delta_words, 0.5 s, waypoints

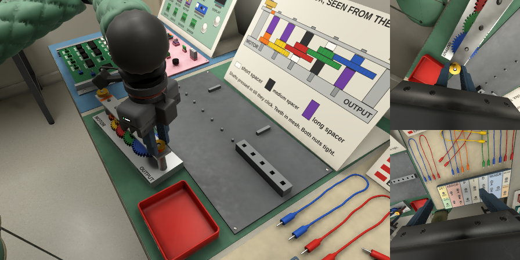R 227 202 84, 0 100 0, 51 0 -86, 110. L -89 391 369, 0 100 0, 53 0 85, 25. Camera 485, -3 70 72, 100 4 0

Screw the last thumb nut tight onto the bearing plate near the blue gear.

R right 0 L right 0 cw 1 open 12
